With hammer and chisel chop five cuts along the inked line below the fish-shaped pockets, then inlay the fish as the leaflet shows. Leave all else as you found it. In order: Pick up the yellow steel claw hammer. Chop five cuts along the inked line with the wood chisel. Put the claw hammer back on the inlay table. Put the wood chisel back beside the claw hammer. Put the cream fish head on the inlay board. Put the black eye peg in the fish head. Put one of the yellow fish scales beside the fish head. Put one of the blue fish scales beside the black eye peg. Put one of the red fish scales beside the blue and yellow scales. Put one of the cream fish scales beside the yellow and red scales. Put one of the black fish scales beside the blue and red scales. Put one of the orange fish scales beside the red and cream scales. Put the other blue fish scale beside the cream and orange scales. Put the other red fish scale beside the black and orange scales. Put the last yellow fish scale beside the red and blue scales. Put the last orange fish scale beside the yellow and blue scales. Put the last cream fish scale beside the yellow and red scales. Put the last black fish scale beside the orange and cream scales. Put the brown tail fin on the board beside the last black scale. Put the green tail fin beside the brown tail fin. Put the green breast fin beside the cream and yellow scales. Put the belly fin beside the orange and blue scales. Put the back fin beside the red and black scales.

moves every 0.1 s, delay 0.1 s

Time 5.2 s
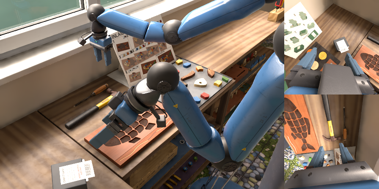C537 R459664528506600507422500563049e533616507 L475636384433574499518517597094e562654385

R501521500e501521500 L501521500e501521500
R500519500e500521500 L500519500e500520500
R500520500e500521500 L500520500e500520500
R500521500e500521500 L500521500e500521500
R500521500e500521500 L500521500e500521500
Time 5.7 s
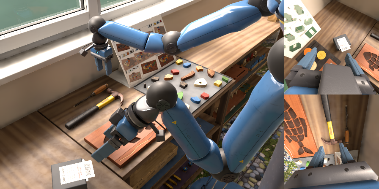C537 R459677528506600507422500563049e533628507 L475648384433574499518517597094e563666385

R500519500e500521500 L500519500e499520500
R500519500e500521500 L501519500e499520500
R501520500e500521500 L501519500e499521500
R501521500e501521500 L500521500e500521500
R500520500e500521500 L500520500e500520500
